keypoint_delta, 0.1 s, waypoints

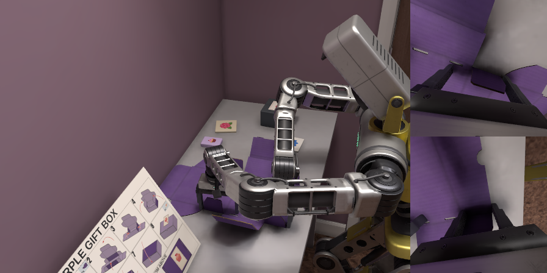R 159 946 935, -5 100 2, 93 5 -37, 58. L -23 945 1007, 0 100 1, -97 0 24, 109. Base. Camera 960, -4 55 83, 100 7 0

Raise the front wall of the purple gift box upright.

R491480504501498499492500503 L502516499491497500500503500 B500500500
